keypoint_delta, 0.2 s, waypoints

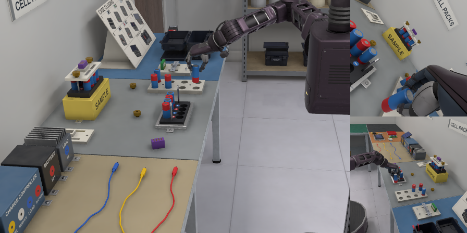R 39 657 1639, -18 95 26, -96 -23 15, 19, tips 13 21 105, 20 53 106, 5 51 105, -8 34 48, -18 34 44. Base. Camera 1562, -3 46 89, 100 5 0

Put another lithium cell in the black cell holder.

R462504410481495505509500501t502519495i498490497m499493497r500500500l500501499
